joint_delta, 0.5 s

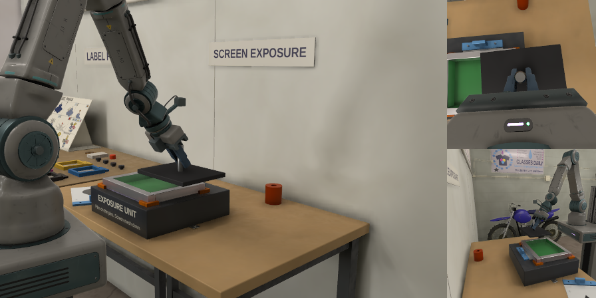R joints -19 17 7 133 74 -13 121, 510 169 188, 57 6 -82, 12 -99 1, 17. Torso joints 572. Camera -105 -836 446, 59 79 -19, 80 -60 1

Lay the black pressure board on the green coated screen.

R376585546395704392425483
